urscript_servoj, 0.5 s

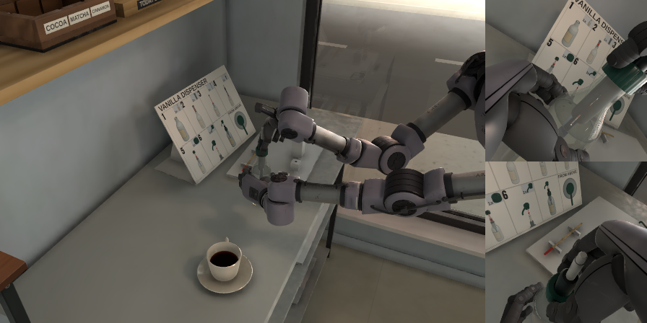R joints 48 -19 71 -48 -105 95, 646 -201 989, 34 12 -93, -5 -99 -15, 35, tips 16 21 124, 23 70 126, 5 71 126, -12 43 56, -28 40 51. L joints 55 -20 25 69 -49 -9, 648 -201 895, -27 -93 -26, -96 28 0, 57, tips 15 -10 124, 24 -82 126, 5 -83 126, -14 -84 122, -34 -77 109. Torso joints 400. Base. Camera 694 895 1694, 1 -82 -57, -100 -1 0
servoj([0.8346, -0.3372, 1.2319, -0.8307, -1.8323, 1.6631]) # right
rq_move(163) # right
set_thumb([0.016, 0.021, 0.124]) # right
set_index([0.023, 0.070, 0.126]) # right
set_middle([0.005, 0.071, 0.126]) # right
set_ring([-0.012, 0.043, 0.056]) # right
set_little([-0.028, 0.040, 0.051]) # right
servoj([0.9627, -0.3567, 0.4407, 1.2119, -0.8613, -0.1633]) # left
rq_move(103) # left
set_thumb([0.015, -0.010, 0.124]) # left
set_index([0.024, -0.082, 0.126]) # left
set_middle([0.005, -0.083, 0.126]) # left
set_ring([-0.014, -0.084, 0.122]) # left
set_little([-0.034, -0.077, 0.109]) # left
set_torso([0.400])
set_base([0.000, 0.000, 0.0000])

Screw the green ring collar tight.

servoj([0.7440, -0.1970, 1.5423, -0.3212, -1.7136, 0.8168]) # right
rq_move(139) # right
set_thumb([0.014, 0.016, 0.124]) # right
set_index([0.023, 0.075, 0.126]) # right
set_middle([0.005, 0.075, 0.126]) # right
set_ring([-0.012, 0.043, 0.058]) # right
set_little([-0.028, 0.040, 0.052]) # right
servoj([0.9679, -0.3564, 0.4312, 1.2161, -0.8601, -0.1645]) # left
rq_move(142) # left
set_thumb([0.018, -0.042, 0.118]) # left
set_index([0.022, -0.064, 0.123]) # left
set_middle([0.005, -0.072, 0.123]) # left
set_ring([-0.015, -0.080, 0.121]) # left
set_little([-0.034, -0.076, 0.110]) # left
set_base([0.000, 0.000, -0.0001])
